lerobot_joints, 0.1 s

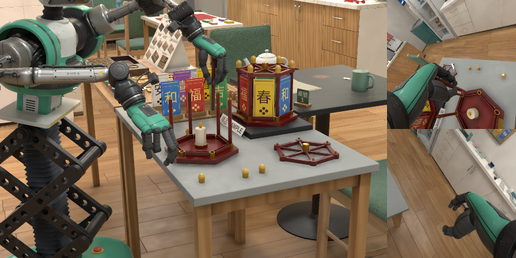R joints -20 92 27 110 59 -64 60, 512 -462 914, 1 -1 -100, 87 -50 2, 50, tips 15 14 124, 24 79 125, 6 80 125, -10 40 66, -22 39 59. L joints 124 8 -106 78 84 -64 62, 592 -88 1016, -1 0 -100, -98 21 1, 3, tips 15 -38 124, 24 -56 125, 7 -56 125, -10 -43 55, -22 -42 51. Torso joints 204. Base. Camera 830 -1666 1398, -18 93 -32, 98 18 -3
{"right_j1.pos": -20.1, "right_j2.pos": 92.4, "right_j3.pos": 27.1, "right_j4.pos": 110.3, "right_j5.pos": 58.5, "right_j6.pos": -64.4, "right_j7.pos": 59.6, "right_grip.pos": 52, "right_thumb_x.pos": 14.8, "right_thumb_y.pos": 14.2, "right_thumb_z.pos": 124.0, "right_index_x.pos": 23.8, "right_index_y.pos": 79.3, "right_index_z.pos": 125.2, "right_middle_x.pos": 5.8, "right_middle_y.pos": 79.6, "right_middle_z.pos": 125.3, "right_ring_x.pos": -9.9, "right_ring_y.pos": 40.4, "right_ring_z.pos": 65.8, "right_little_x.pos": -21.6, "right_little_y.pos": 38.8, "right_little_z.pos": 59.5, "left_j1.pos": 124.1, "left_j2.pos": 8.2, "left_j3.pos": -105.6, "left_j4.pos": 77.6, "left_j5.pos": 84.0, "left_j6.pos": -64.0, "left_j7.pos": 62.2, "left_grip.pos": 4, "left_thumb_x.pos": 15.3, "left_thumb_y.pos": -37.6, "left_thumb_z.pos": 124.1, "left_index_x.pos": 24.3, "left_index_y.pos": -55.7, "left_index_z.pos": 125.3, "left_middle_x.pos": 6.8, "left_middle_y.pos": -56.4, "left_middle_z.pos": 125.2, "left_ring_x.pos": -10.0, "left_ring_y.pos": -43.4, "left_ring_z.pos": 55.5, "left_little_x.pos": -22.0, "left_little_y.pos": -42.2, "left_little_z.pos": 50.8, "t1.pos": 203.8, "forward.pos": 0.0, "left.pos": 0.0, "turn_left.pos": 0.0}

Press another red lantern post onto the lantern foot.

{"right_j1.pos": -19.8, "right_j2.pos": 92.2, "right_j3.pos": 27.3, "right_j4.pos": 110.5, "right_j5.pos": 58.6, "right_j6.pos": -64.8, "right_j7.pos": 59.4, "right_grip.pos": 53, "right_thumb_x.pos": 14.9, "right_thumb_y.pos": 13.2, "right_thumb_z.pos": 123.9, "right_index_x.pos": 23.7, "right_index_y.pos": 79.0, "right_index_z.pos": 125.0, "right_middle_x.pos": 5.7, "right_middle_y.pos": 80.4, "right_middle_z.pos": 125.1, "right_ring_x.pos": -9.9, "right_ring_y.pos": 40.3, "right_ring_z.pos": 65.7, "right_little_x.pos": -21.3, "right_little_y.pos": 38.7, "right_little_z.pos": 59.5, "left_j1.pos": 120.1, "left_j2.pos": 4.3, "left_j3.pos": -108.6, "left_j4.pos": 76.2, "left_j5.pos": 80.6, "left_j6.pos": -59.5, "left_j7.pos": 64.8, "left_grip.pos": 0, "left_thumb_x.pos": 16.8, "left_thumb_y.pos": -46.5, "left_thumb_z.pos": 121.2, "left_index_x.pos": 23.1, "left_index_y.pos": -51.2, "left_index_z.pos": 123.9, "left_middle_x.pos": 6.5, "left_middle_y.pos": -52.2, "left_middle_z.pos": 123.3, "left_ring_x.pos": -10.1, "left_ring_y.pos": -43.7, "left_ring_z.pos": 55.3, "left_little_x.pos": -21.6, "left_little_y.pos": -42.1, "left_little_z.pos": 50.8, "t1.pos": 202.1, "forward.pos": -0.1, "left.pos": 0.0, "turn_left.pos": 0.0}
